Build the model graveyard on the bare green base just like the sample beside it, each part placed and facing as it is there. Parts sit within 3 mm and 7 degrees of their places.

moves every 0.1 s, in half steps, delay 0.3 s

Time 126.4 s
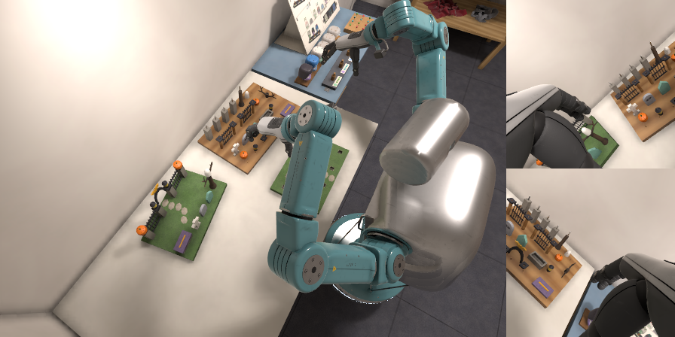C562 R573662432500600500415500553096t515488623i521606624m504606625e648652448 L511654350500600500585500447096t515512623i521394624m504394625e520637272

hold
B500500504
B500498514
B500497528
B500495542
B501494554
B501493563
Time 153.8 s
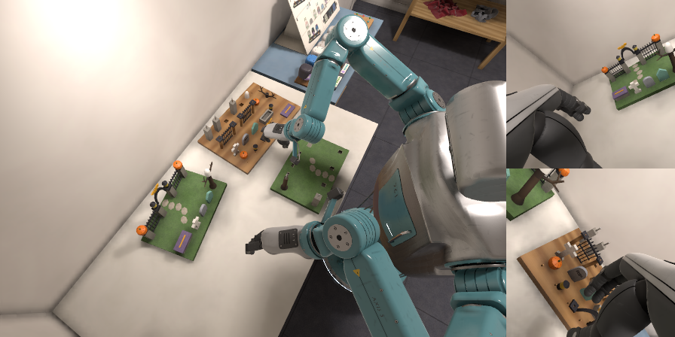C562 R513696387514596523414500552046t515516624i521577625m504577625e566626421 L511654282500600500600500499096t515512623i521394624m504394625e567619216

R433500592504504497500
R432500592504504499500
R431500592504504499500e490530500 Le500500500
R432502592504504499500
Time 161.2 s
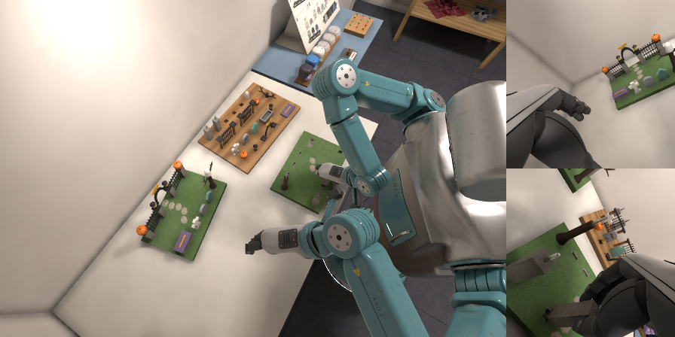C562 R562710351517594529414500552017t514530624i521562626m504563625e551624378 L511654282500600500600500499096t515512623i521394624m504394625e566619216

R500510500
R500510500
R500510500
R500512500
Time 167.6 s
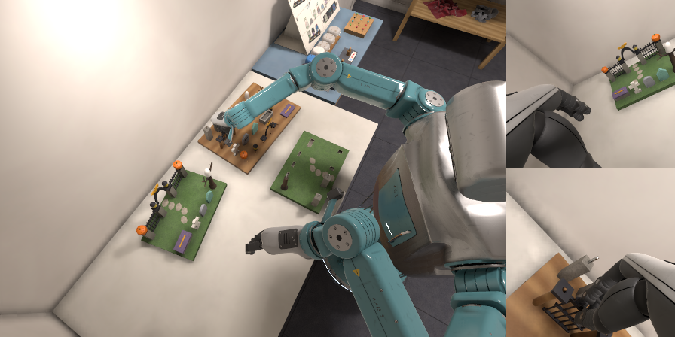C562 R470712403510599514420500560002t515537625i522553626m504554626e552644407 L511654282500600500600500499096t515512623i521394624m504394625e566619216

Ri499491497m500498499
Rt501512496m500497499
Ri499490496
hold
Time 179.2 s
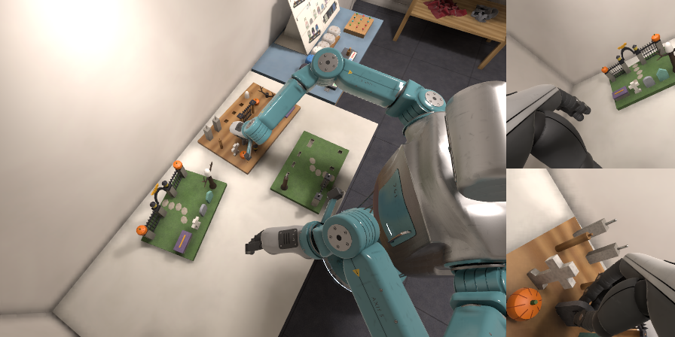C562 R489718400520594527419500559004t516536625i521556625m504555626e554645412 L511654282500600500600500499096t515512623i521394624m504394625e566619216

R505436497
R523442485502498500500e514460507
R549458471502496498500
R575474458500496498500
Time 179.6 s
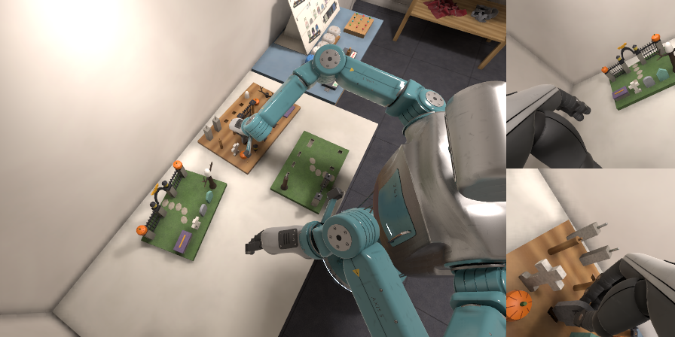C562 R489710400520594527419500559004t516536625i521556625m504554626e556640414 L511654282500600500600500499096t515512623i521394624m504394625e566619216

R591488448500496500500
R597498447500496500500e513482512
R599502444500494498500e509482506
R599510444500494498500e502488498
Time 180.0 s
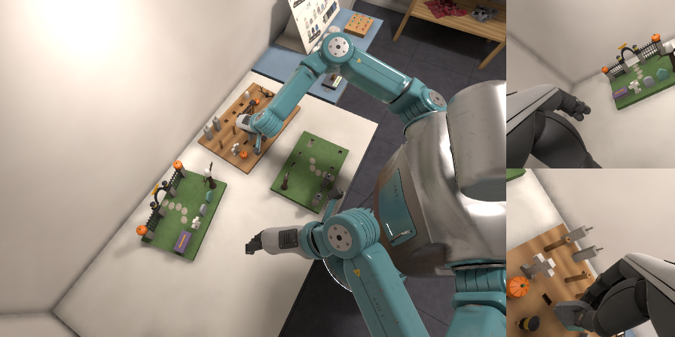C562 R500702394519594528418500557004t516536625i521556625m504554626e560634417 L511654282500600500600500499096t515512623i521394624m504394625e566619216

R599516444500496498500
R591530448500496498500
R578538453500496498500
R553542468
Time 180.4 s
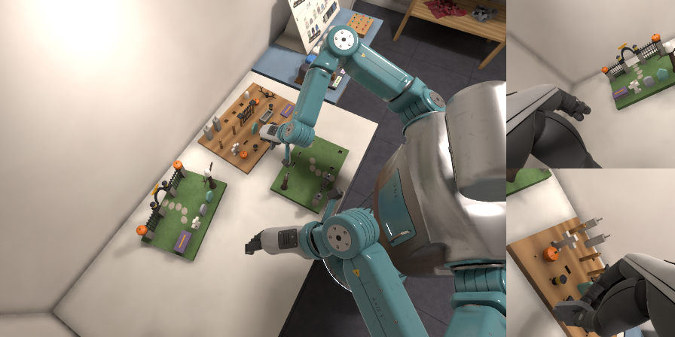C562 R524704381518594529415499553004t516536625i521556625m504554626e561631417 L512653282500600500600500499096t515512623i521394624m504394625e566619216

R527538484500498498500
R511524494
hold
hold
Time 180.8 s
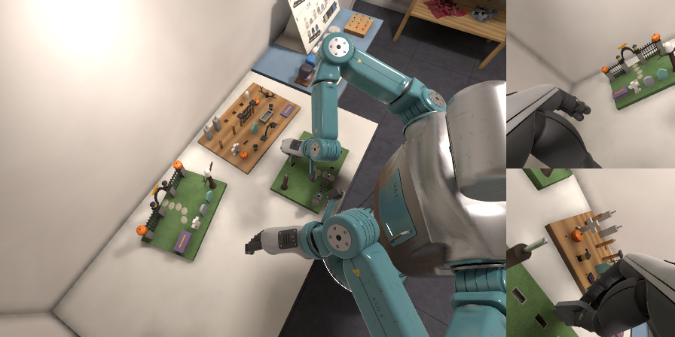C562 R535712374517594530414500551004t516536625i521556625m504554626e557636413 L511654282500600500600500499096t515512623i521394624m504394625e566619216

hold
R498500500500498500500
R498504500501488496500
R500506498501478494500e504492501
R500508498501482496500
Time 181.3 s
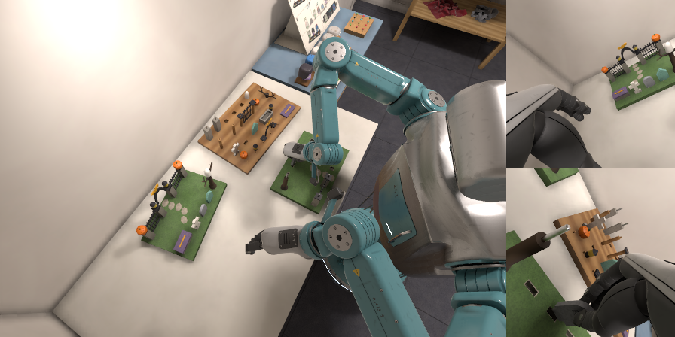C562 R536713374518594530414500550004t516536625i521556625m504554626e556636412 L511654282500600500600500499096t515512623i521394624m504394625e566619216

R500510500
R500512500
R500512500
R500512500
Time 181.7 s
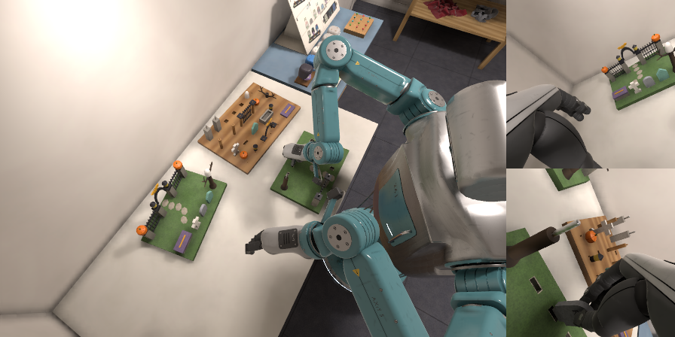C562 R536714373517593532409503541004t516536625i521556625m504554626e557636413 L511654282500600500600500499096t515512623i521394624m504394625e566619216

R500512500
R500512500
R500510500
hold
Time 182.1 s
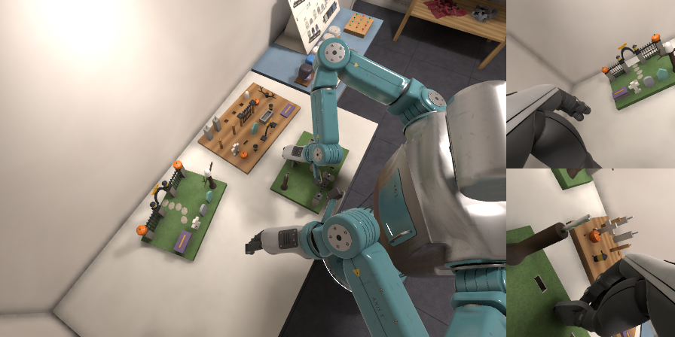C562 R536717373517593532409503541004t516536625i521556625m504554626e556637412 L511654282500600500600500499096t515512623i521394624m504394625e566619216

hold
R500500500
hold
hold
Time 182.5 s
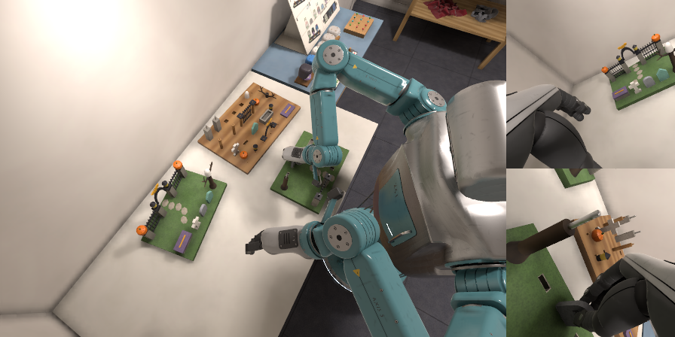C562 R536718373517593532409503541004t516536625i521556625m504554626e556638412 L511654282500600500600500499096t515512623i521394624m504394625e566619216

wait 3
Rt500507498i500496499m500497498
R498498500t501500500i500499500m500499500
Rt500499500i500501500m500501500
R500496500t500499500i500502500m500502500
R500496500t500498500i500502500m500502500
R500492500t500498500i500503500m500503500
R500478500t499493499i500508499m500510499
R494462501500502500500t499489499i500513500m500514499
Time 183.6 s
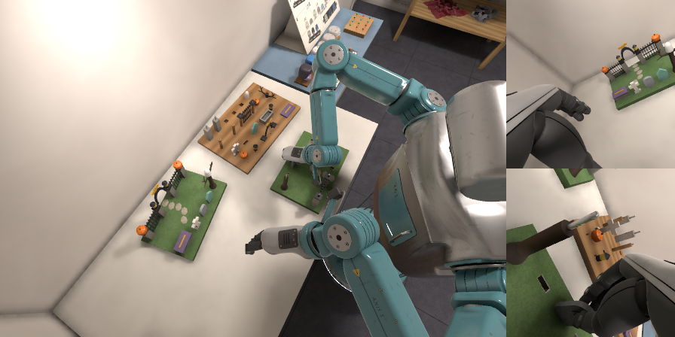C562 R535718373517593532409503541008t516534625i521558626m504556627e556638412 L511654282500600500600500499096t515512623i521394624m504394625e566619216

R471454508500504500500i500509500
R440456515500506500500t500495500i500505500
R413468522498510502500
R397478526498512502500e499494494
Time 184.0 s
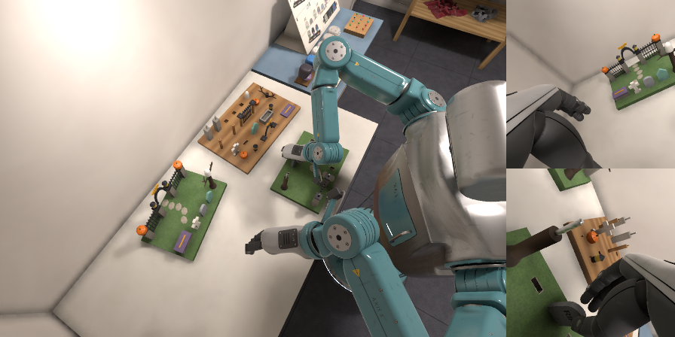C562 R533711374517593532409502542030t515524624i521570625m504569626e558634414 L511653282500600500600500499096t515512623i521394624m504394625e566619216

R392490529500512502500e490500484
R389496527500510502500e482510473
R387500528501512504500e479518470
R387500528501512504500e475522460
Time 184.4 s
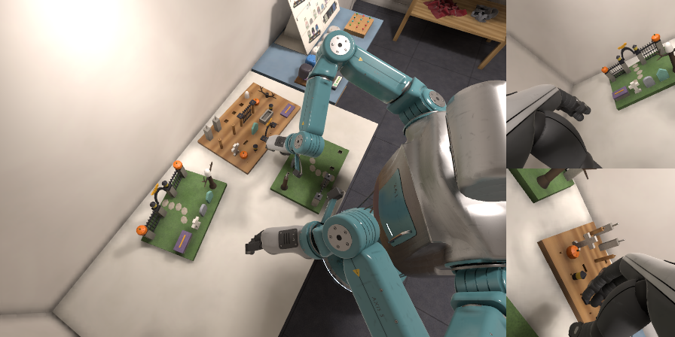C562 R513705379519593530413502549033t515523624i521571625m504571626e558633413 L511654282500600500600500499096t515512623i521394624m504394625e566619216

R393506527501510504500e472528453
R401512525501508504500e473534450
R426518518501506504500e479534457
R455522511500504502500e485528468
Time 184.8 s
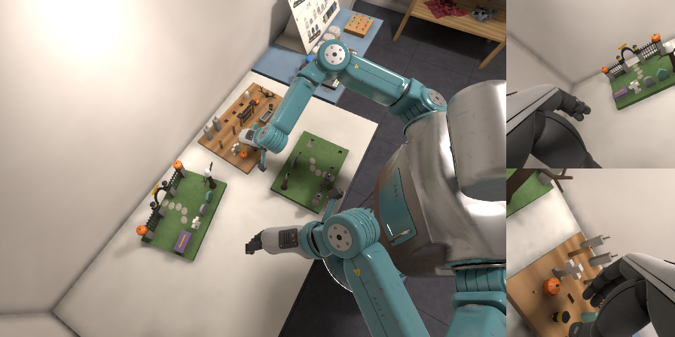C562 R490706385521594528418501557033t515523624i521571625m504571626e552638405 L511654282500600500600500499096t515512623i521394624m504394625e566619216

R480518504500502502500
hold
hold
R500500500
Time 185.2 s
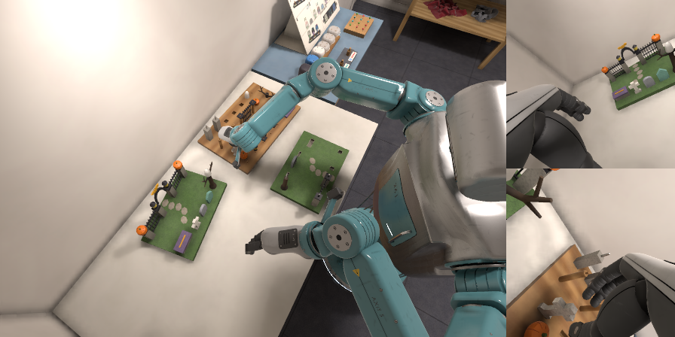C562 R479709388521594527420501560033t515523624i521571625m504571626e549643398 L511654282500600500600500499096t515512623i521394624m504394625e566619216

R500504500t500503500i500498500m500496499
R500520498500498500500t500506500i500496500m500494499
R502536498i500496500m500495500
R502538500t500505500i500496500m500496500
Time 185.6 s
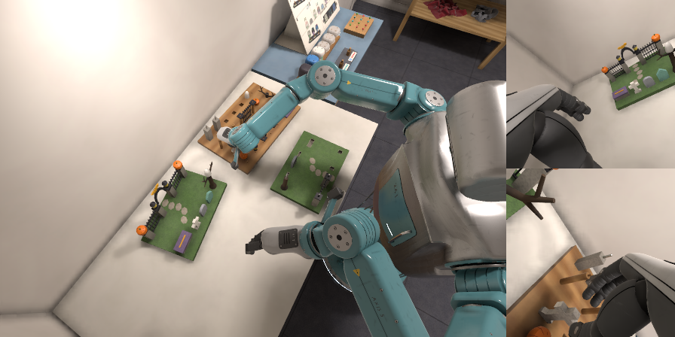C562 R479709388521594528420500560033t515523624i521571625m504571626e549643398 L511654282500600500600500499096t515512623i521394624m504394625e566619216

R500530500t500504500i500496500m500496500
R500516498t500504500i500496500m500495500
Rt500504500i500496500m500495500
R500500500t500504500i500496500m500495500
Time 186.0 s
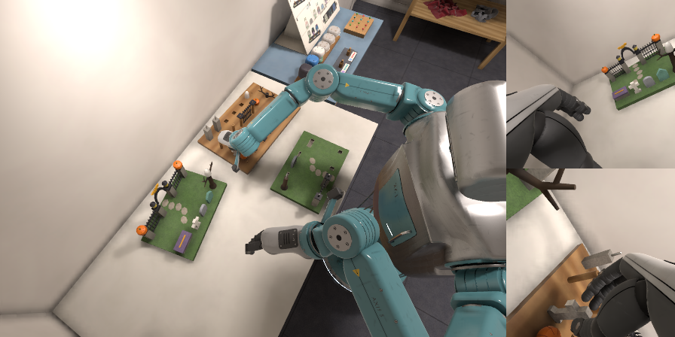C562 R479716388520594528419500559021t515529624i521566625m504565625e548647397 L511654282500600500600500499096t515512623i521394624m504394625e566619216

Rt500504500i500496500m500495500
Rt500504500i500496500m500495500
Rt500505500i500495500m500495500
Rt499500500i500495500m499500500
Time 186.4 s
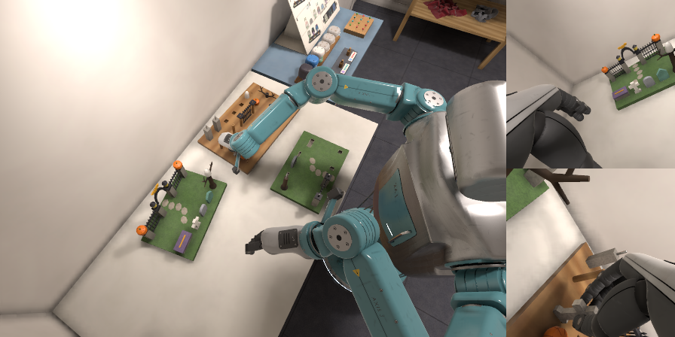C562 R479717387520594528419500559011t515534624i521561625m504558625e548648397 L511654282500600500600500499096t515512623i521394624m504394625e566619216

Rt500502499i500498500m500499499
Rt500507498i500498499m500497499
Rt501512496i500496498m500496498
Rt501514495i500494497m500495498
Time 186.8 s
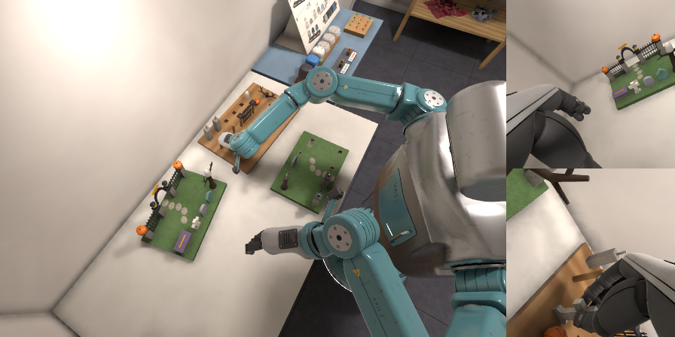C562 R479717387520594528419500559007t515535625i521557626m504556626e548648397 L511654282500600500600500499096t515512623i521394624m504394625e566619216

Rt501513496i500493497
hold
Rm501495498
R500498500
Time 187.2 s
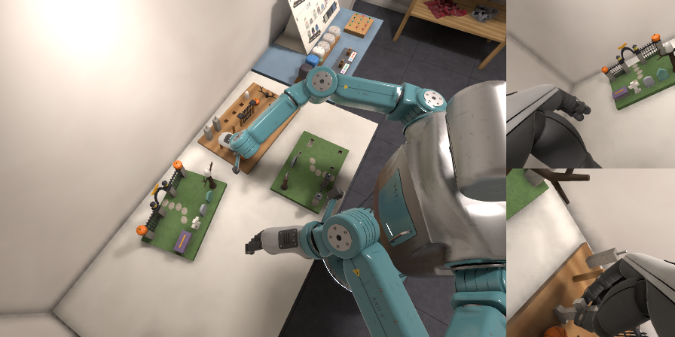C562 R479717387520594528419500559004t516537624i521557625m504555626e548648397 L511654282500600500600500499096t515512623i521394624m504394625e566619216

R500486500
R500468500
R500448500
R504436499e510462510
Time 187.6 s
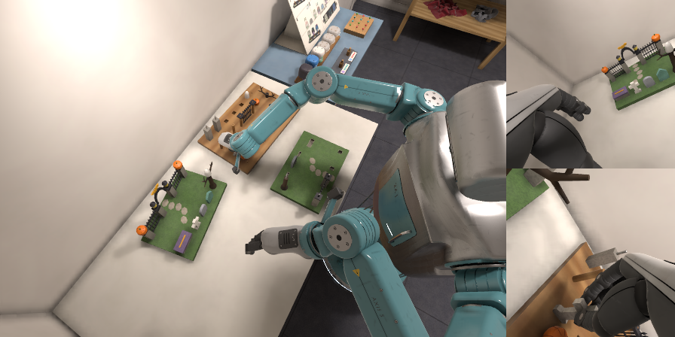C562 R479716387520594528419500559004t516537624i522557625m504556626e548647397 L511654282500600500600500499096t515512623i521394624m504394625e566619216

R526444499500498500500e515454523
R551458499
R582474499500496500500
R600486497
